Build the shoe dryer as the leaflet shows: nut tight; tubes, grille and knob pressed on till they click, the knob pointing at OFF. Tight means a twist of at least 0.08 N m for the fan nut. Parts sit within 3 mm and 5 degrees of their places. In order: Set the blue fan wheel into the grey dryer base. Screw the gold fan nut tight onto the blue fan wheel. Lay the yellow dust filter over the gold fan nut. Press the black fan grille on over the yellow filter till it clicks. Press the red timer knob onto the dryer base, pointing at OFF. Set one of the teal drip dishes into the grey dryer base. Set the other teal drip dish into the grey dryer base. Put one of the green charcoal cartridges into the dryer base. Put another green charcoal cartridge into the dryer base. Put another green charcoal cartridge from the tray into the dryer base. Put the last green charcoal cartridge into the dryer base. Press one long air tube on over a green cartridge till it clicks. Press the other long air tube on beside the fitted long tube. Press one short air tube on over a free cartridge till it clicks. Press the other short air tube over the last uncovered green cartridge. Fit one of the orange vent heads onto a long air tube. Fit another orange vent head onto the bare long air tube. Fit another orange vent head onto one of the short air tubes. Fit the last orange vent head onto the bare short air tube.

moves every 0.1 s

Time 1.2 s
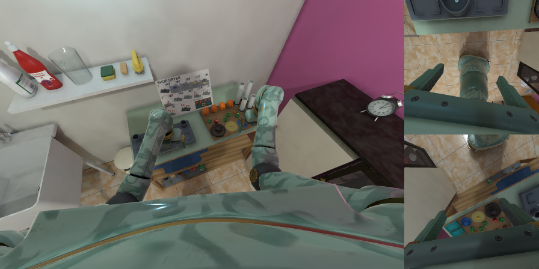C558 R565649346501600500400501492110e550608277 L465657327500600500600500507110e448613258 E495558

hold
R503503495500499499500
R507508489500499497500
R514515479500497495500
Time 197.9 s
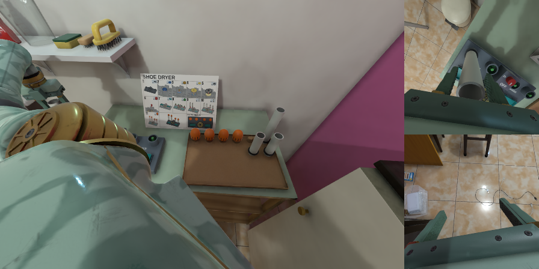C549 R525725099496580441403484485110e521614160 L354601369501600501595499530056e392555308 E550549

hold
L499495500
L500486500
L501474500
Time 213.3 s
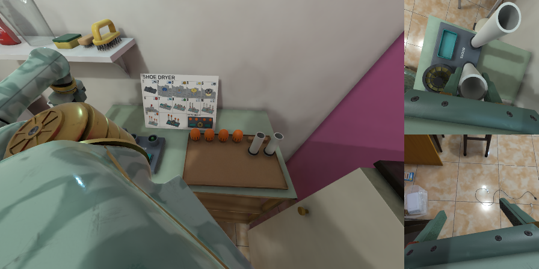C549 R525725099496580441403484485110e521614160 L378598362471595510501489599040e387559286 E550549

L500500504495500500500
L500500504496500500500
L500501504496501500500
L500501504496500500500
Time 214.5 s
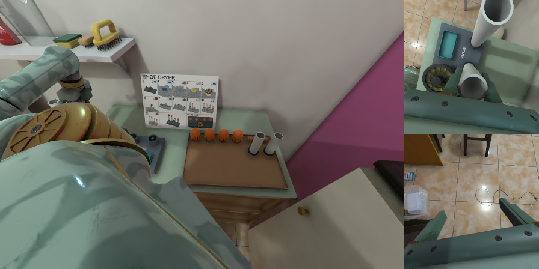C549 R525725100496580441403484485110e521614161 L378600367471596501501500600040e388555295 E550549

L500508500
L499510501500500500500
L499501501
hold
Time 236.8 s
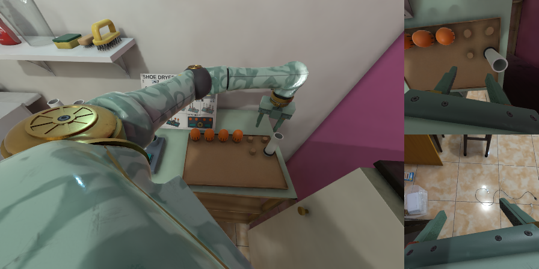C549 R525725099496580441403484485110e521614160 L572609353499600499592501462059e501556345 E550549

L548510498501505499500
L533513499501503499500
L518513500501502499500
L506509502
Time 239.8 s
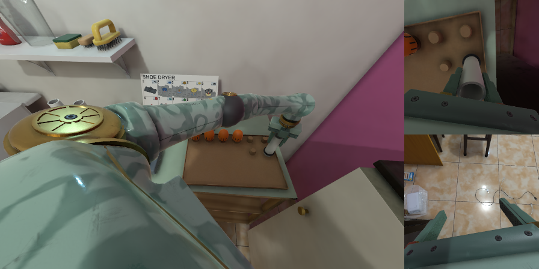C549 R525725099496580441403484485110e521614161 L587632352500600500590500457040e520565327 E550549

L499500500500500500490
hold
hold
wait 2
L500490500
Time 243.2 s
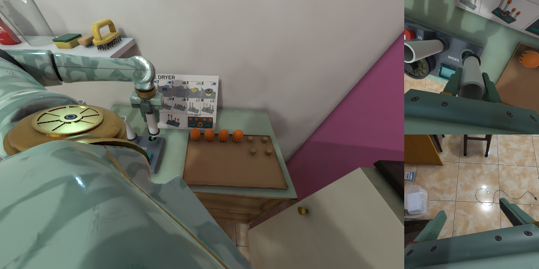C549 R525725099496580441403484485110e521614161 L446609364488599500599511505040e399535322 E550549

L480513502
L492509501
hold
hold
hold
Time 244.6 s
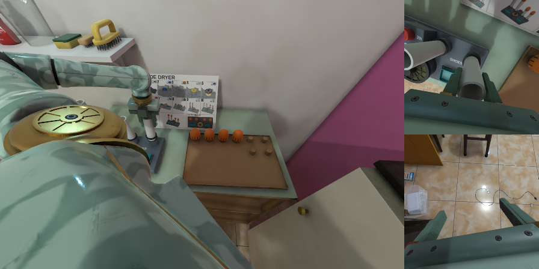C549 R525725099496580441403484485110e521614161 L443616364489599499599511506040e398535320 E550549

L500504500
L500503500
L502502500
L503501500
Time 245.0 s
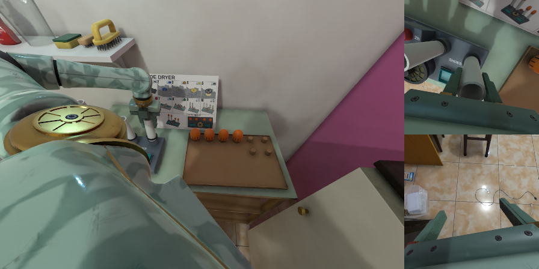C549 R525725099496580441403484485110e521614161 L443617364489599499599511506040e398535321 E550549

L504501500
L504500500500500499500
L503501500500500497500
L502501500500500495500
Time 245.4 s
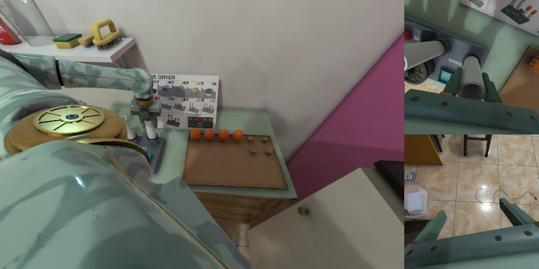C549 R525725099496580441403484485110e521614161 L444617364489599499599511506040e399536322 E550549

L500501500500500494500
L500501500501500493500
L499501500501500493500e492504488
L499501500501500494500
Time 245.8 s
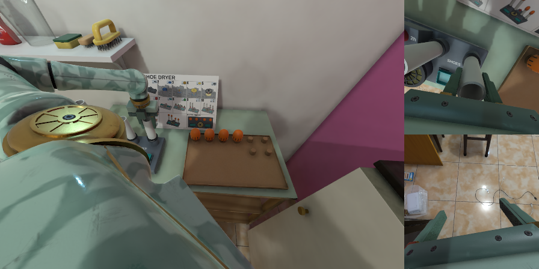C549 R525725100496580441403484485110e522614161 L442618364495600500600505506040e397536319 E550549

L498502500500500494500
L498502500500500495500
L499502500500500496500
L500504500
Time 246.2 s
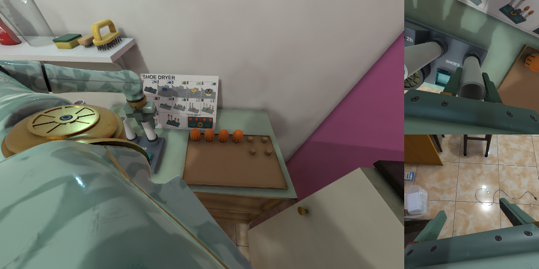C549 R525725099496580441403484485110e522614161 L441619364501600500600499506040e395537316 E550549

L500505500
L501505500
L501506500
L501509500
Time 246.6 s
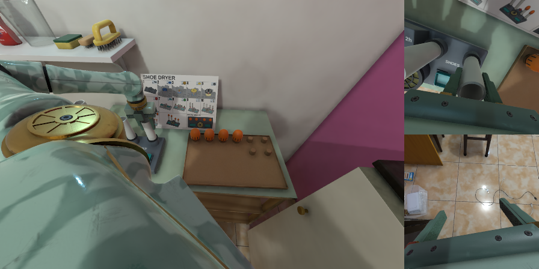C549 R525725100496580441403484485110e522614161 L441620364501600500600499506040e395537316 E550549

L500511500
L500500501500500500500
hold
hold
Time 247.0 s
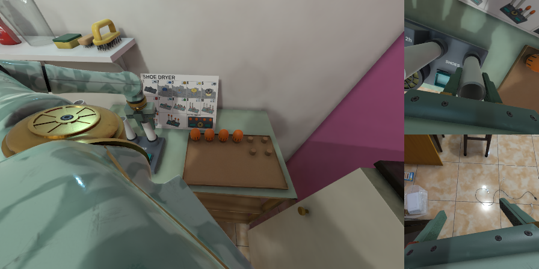C549 R525725099496580441403484485110e522614160 L441620364501600500600499506040e395536315 E550549

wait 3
L501499500500500499500
L501498500
hold
hold
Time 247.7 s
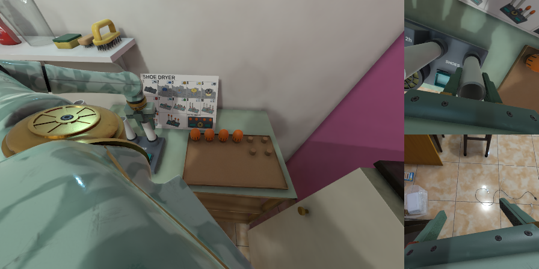C549 R525725099496580441403484485110e522614160 L441620364501600500600499506040e395536316 E550549

L500499500500500500500
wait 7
L500500500500500500517
hold
hold
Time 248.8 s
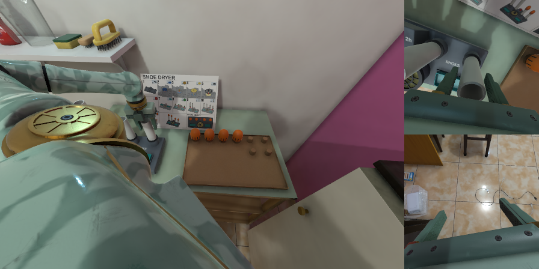C549 R525725099496580441403484485110e522614161 L441620364501600501600499506057e395536316 E550549

hold
L500497500
L501488500
L501478500
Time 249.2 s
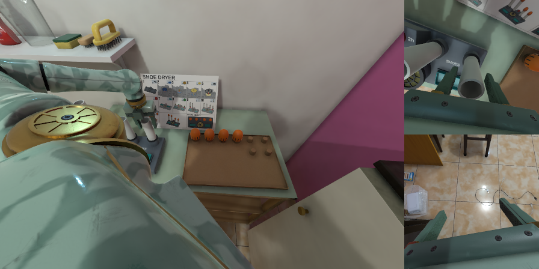C549 R525725099496580441403484485110e522614160 L441617364501600500600499506057e395536315 E550549

L500468500
L502462501500501499500e497493492
L510462506499504500500e501496502
L520470513499508500503e508501516
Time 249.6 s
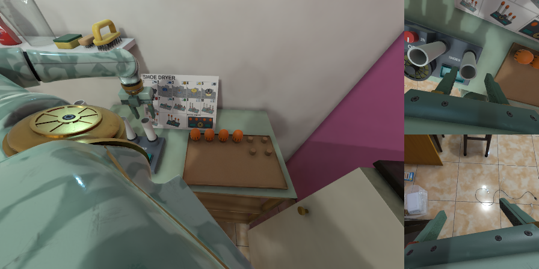C549 R525725100496580441403484485110e522614161 L444602366501600500600499502057e394533313 E550549

L532488521500514500500
L541504524500518500505
L545514523500520500500
L546518519500520500500
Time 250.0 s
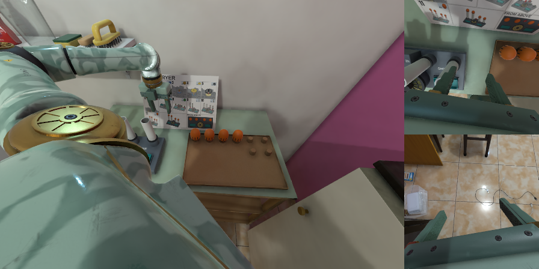C549 R525725099496580441403484485110e522614160 L460604375501600500597499477062e403537328 E550549

L545521514501520500500
L545525510501520500504
L544530505501520500500
L544533500500519499500
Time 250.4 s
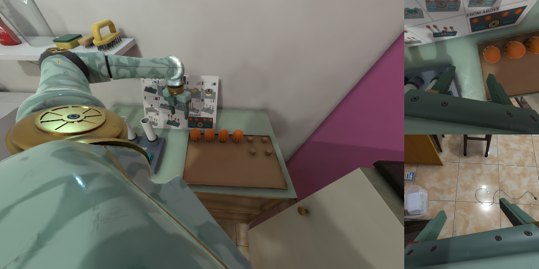C549 R525725099496580441403484485110e522614160 L479615378500600500587499450066e417543341 E550549

L542535496500518499500
L537533495501517499503
L528525495501513500500
L519517496501509500500
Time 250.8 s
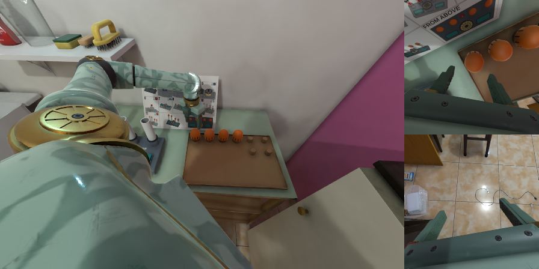C549 R525725099496580441403484485110e522614160 L493627376500600500574500433069e429550348 E550549

L509508498
hold
L500499500500500499500
hold
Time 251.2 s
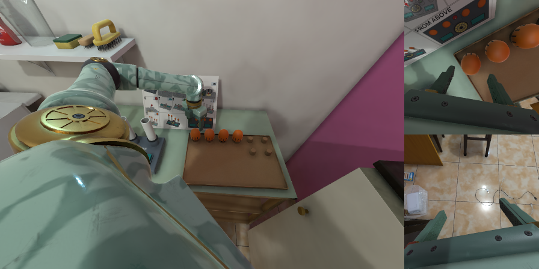C549 R525725099496580441403484485110e522614160 L495628376501600500573499431069e431551349 E550549

hold
L498508500500500501500
L498516501
L499522500
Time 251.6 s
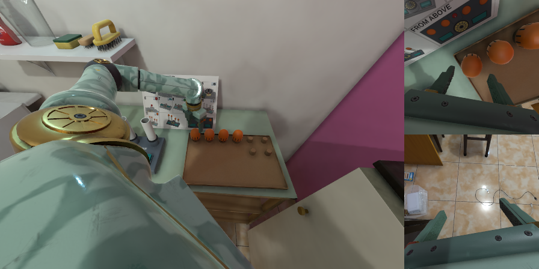C549 R525725099496580441403484485110e522614160 L494633376500600500573500431069e432552349 E550549

L500523500
L499525499
L500524500e509506503
L500522499
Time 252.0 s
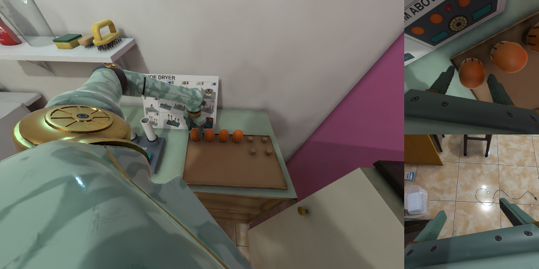C549 R525725099496580441403484485110e522614160 L494643376500600500572500431069e435555350 E550549

L500517500
L500510499
L500503500
hold
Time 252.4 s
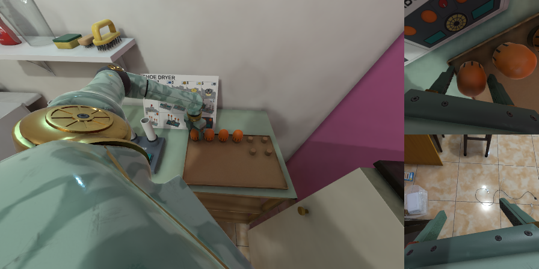C549 R525725099496580441403484485110e522614160 L494647376500600500573500431069e437557350 E550549

L499500500500500500460
L500500500500500500460
L500499500500500500460
L500499500500500500490
L500500500500500500490
L500500500500500500490
hold
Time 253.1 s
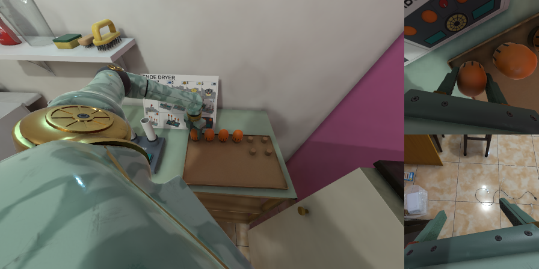C549 R525725099496580441403484485110e522614160 L494647376500600500573500431052e437557350 E550549

hold
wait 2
L500491500
L500481500
L500471500
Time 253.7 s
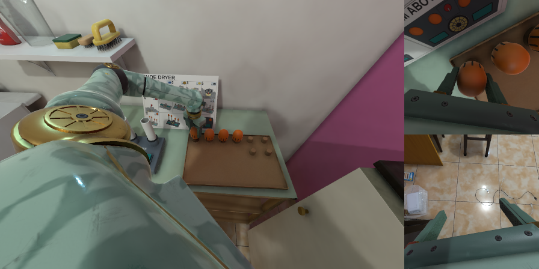C549 R525725099496580441403484485110e522614160 L494642376500600500572500431052e435555350 E550549

L499465500
L490461501500498501500
L480459502500496501500
L468461503500494501500
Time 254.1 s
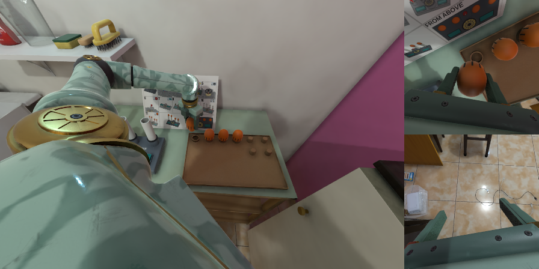C549 R525725099496580441403484485110e521614160 L488626377500600500575501434052e428549347 E550549

L460464504500492501500
L456468504500491501500
L456469504501490501500
L455469504501490502500
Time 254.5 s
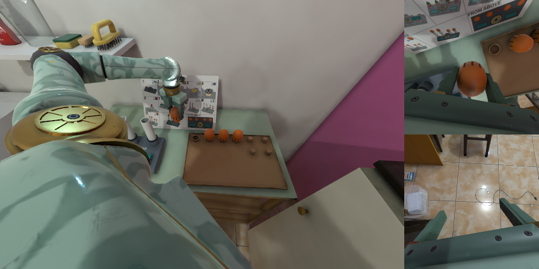C549 R525725099496580441403484485110e522614160 L470612378499600502583502445052e414542339 E550549

L455469503500490502500
L454470503500490502500
L454471503501490501500e477491474
L453472503501490501500e479493474
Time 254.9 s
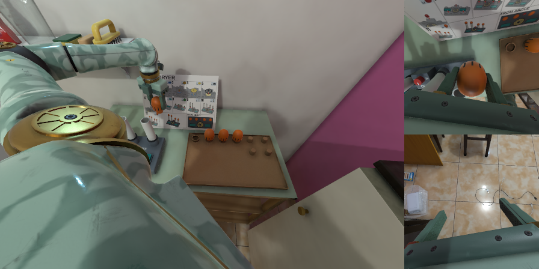C549 R525725099496580441403484485110e521614160 L451599380497600502590504457052e404537329 E550549

L452473502500490502500e482493476
L452474501500490502500
L452475500500490502500
L451476499500490502500
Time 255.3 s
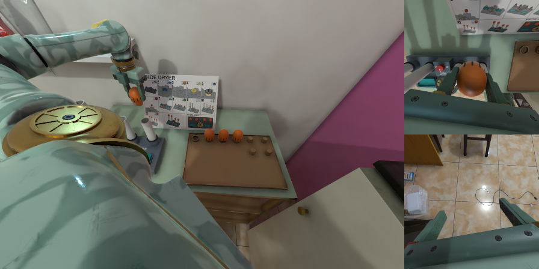C549 R525725100496580441403484485110e522614160 L431589380495600502595506470052e397534319 E550549

L450476499501489502500
L450478498501489502500e491494480
L450479497500489502500e493494483
L449481496500488502500e494494484
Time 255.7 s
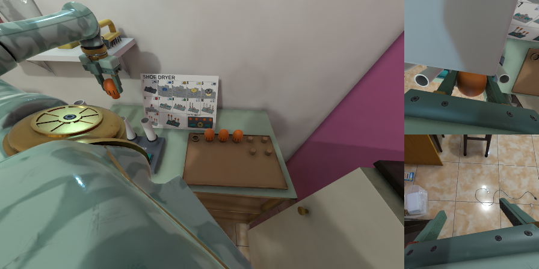C549 R525725099496580441403484485110e522614161 L410580379492600501599508486052e393530310 E550549

L448482495500488502500e495493486
L448485494501488502500e496495487
L448486493500488502500e497496490
L447488492500488503500e498497492
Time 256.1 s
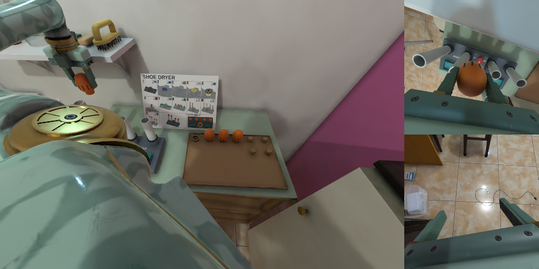C549 R525725099496580441403484485110e522614161 L388574376491600500600509503052e391528305 E550549

L447489491500488503500e499497495
L447491490500488503500e500498497
L447492489500488502500e500501501
L449496490500488502500
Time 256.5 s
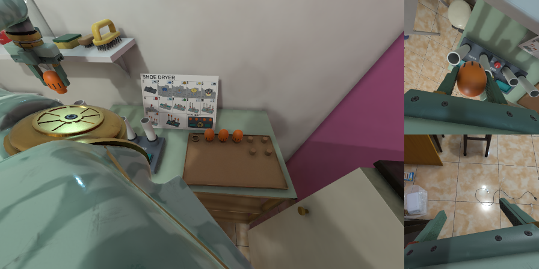C549 R525725099496580441403484485110e521614161 L366570372489599498597512521052e391527304 E550549

L454501491500489502500
L468507494500493503500
L482510497500496502500
L493507499
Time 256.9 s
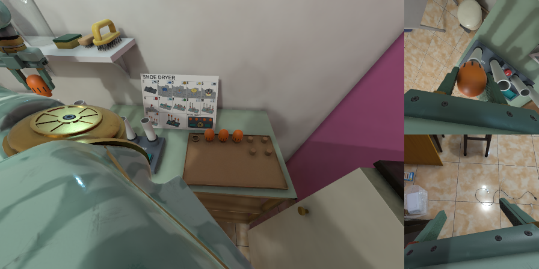C549 R525725099496580441403484485110e522614161 L354573369487599496594514530052e392529307 E550549

L498503500
hold
hold
hold
L501502500
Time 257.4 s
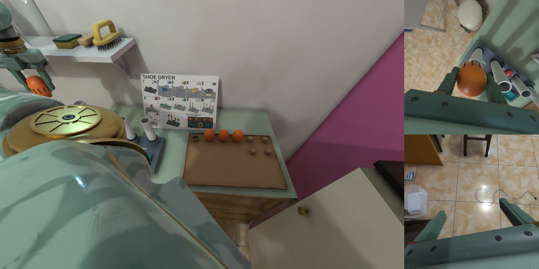C549 R525725099496580441403484485110e522614161 L354574369487599496594514530052e392530307 E550549

L501504499
L501505499501500500500
L501505499
L500505499
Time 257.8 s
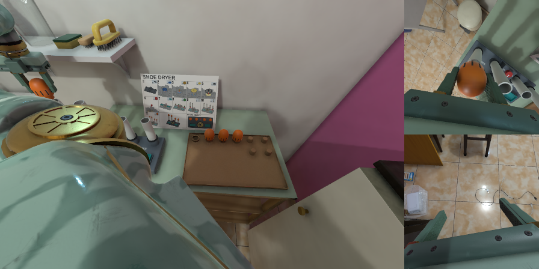C549 R525725099496580441403484485110e522614161 L354576369487599497594514530052e391531305 E550549

L500505500
L500505500
L500505500
L500505500
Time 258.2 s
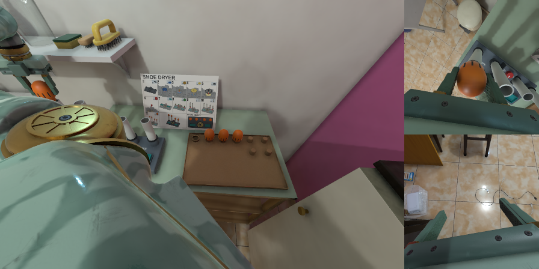C549 R525725099496580441403484485110e522614160 L354579369487599497594514530052e391532305 E550549

L501504500
L503503501
L504501501500500499500
L503500501501500497500
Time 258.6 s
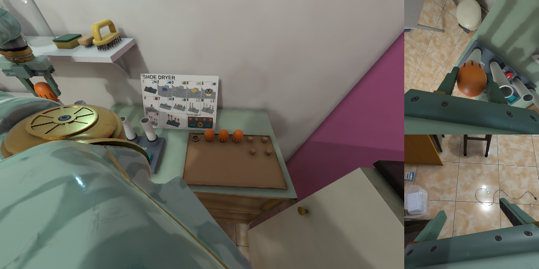C549 R525725099496580441403484485110e522614161 L355580369487599497594513530052e390533305 E550549

L502500501501500496500
L501501500502500494500
L500502500502500493500
L499503500503500493500
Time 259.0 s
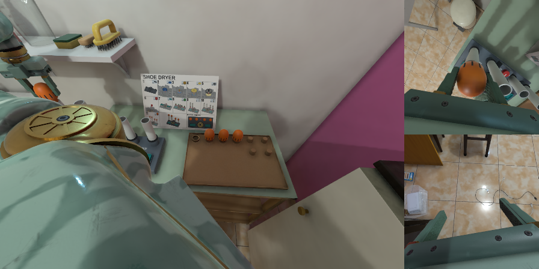C549 R525725100496580441403484485110e522614161 L354581369495600500595505530052e391534306 E550549

L499503500502500493500
L499504500
L500504501
L500504501
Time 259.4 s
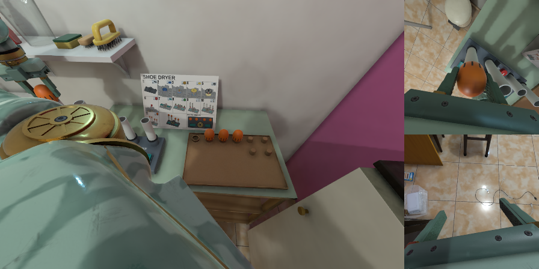C549 R525725100496580441403484485110e522614161 L354582369500600501595500531052e391535307 E550549

L500504500
L500505500
L500505501
L501504501
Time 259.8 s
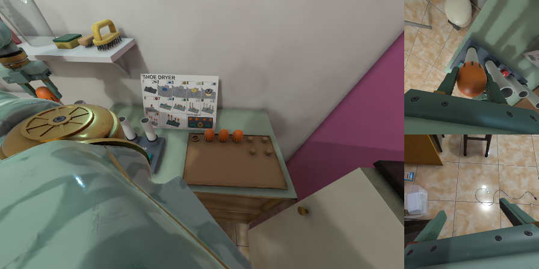C549 R525725100496580441403484485110e522614161 L354584369500600501595500530052e391536307 E550549

L501504501
hold
L500504501
L500500501
hold
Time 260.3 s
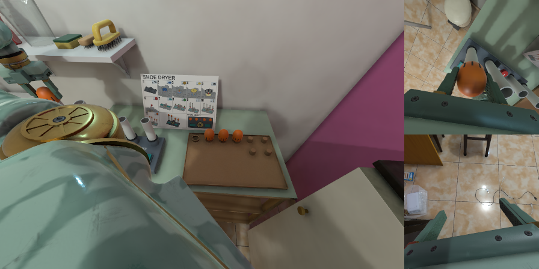C549 R525725100496580441403484485110e522614161 L354584369500600501595500530052e391536308 E550549

hold
hold
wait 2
L501500500501500500516
hold
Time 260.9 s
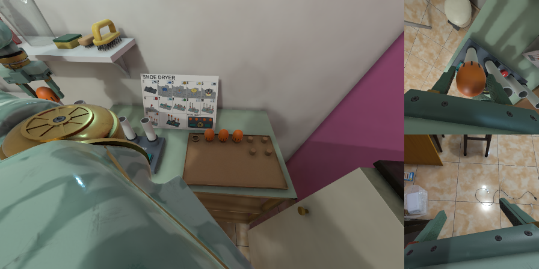C549 R525725099496580441403484485110e522614160 L354584369500600501595499531068e391536307 E550549

L500500500
hold
L500496500
L500487500
L500475500
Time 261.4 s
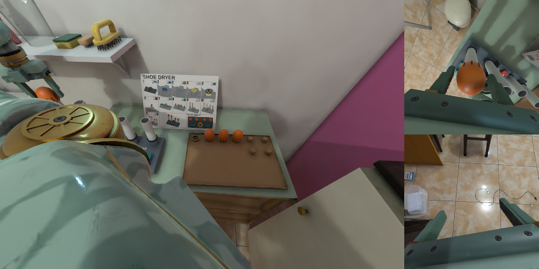C549 R525725099496580441403484485110e522614160 L354582369500600502595499531068e391535307 E550549

L500465499
L504460499
L511457500500502500500
L522468501500505500500
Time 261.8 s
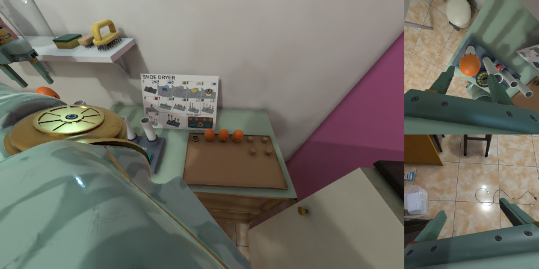C549 R525725099496580441403484485110e522614160 L356566369500600502596499529068e393527308 E550549

L537493502500508500500
L549514501499510499500
L553523501499511499500
L554523501500511499500e493512487
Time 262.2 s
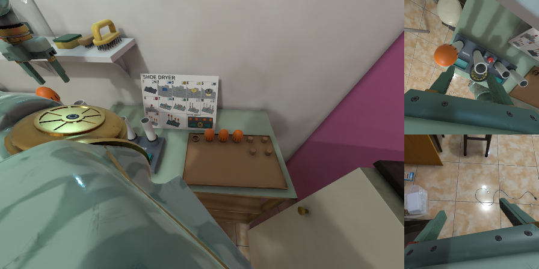C549 R525725100496580441403484485110e522614161 L373568370500600501599500517068e390526300 E550549

L554523502500511499500
L554523502500511499500
L553524502500511499500
L553524501500511499500e500511506
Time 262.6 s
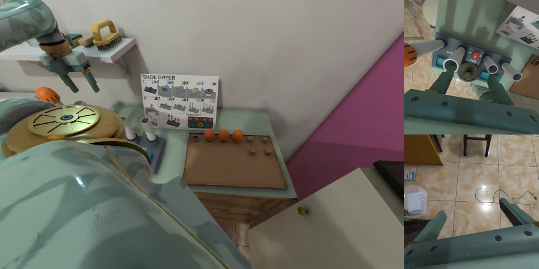C549 R525725100496580441403484485110e522614160 L395578371500600502600500501068e389530299 E550549

L554523501500510499500e502511512
L554523502499511499500e504508516
L553523502499511500500e505508519
L552523502500511500500e507510522
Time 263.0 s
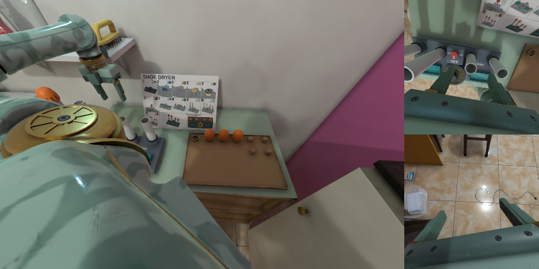C549 R525725099496580441403484485110e522614160 L417587372500600501599500486068e390533305 E550549

L552522502500511499500
L552522502500511499500
L552522502500510499500
L552522502500510500500
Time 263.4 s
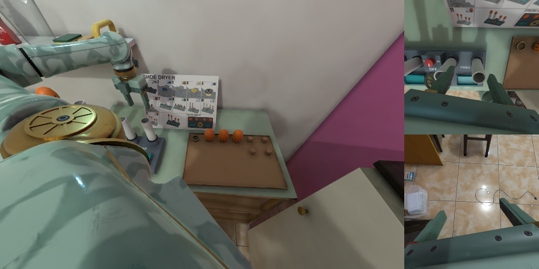C549 R525725099496580441403484485110e522614160 L436596373500600501596500472068e395536316 E550549

L552522502500511500500e519510532
L552522502500511499500e521512532
L552522502501511499500
L552522502501511500500
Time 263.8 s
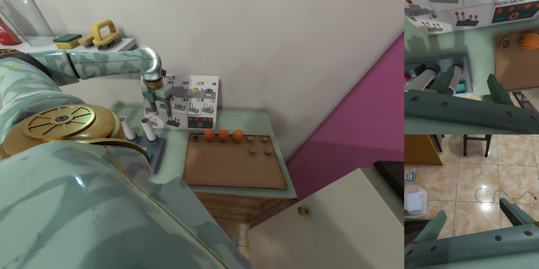C549 R525725100496580441403484485110e522614160 L461606374500600501590500456068e405540330 E550549

L552522502500511500500
L552522502500510499500
L551522502500510499500
L551522502500511500500
